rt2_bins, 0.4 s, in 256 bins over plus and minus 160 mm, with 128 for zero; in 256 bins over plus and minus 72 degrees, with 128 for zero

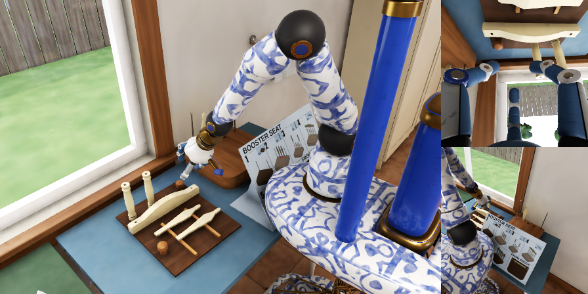R 448 212 202, 55 4 -83, 42 85 32, 51, tips 0 -34 147, 29 17 147, -29 17 146. Base. Camera -248 779 867, 58 -60 -55, -73 -68 -3

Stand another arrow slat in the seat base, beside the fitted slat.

0 89 110 95 113 166 167 163 128 128 128 128 128 128 128 128 128 128 128 128
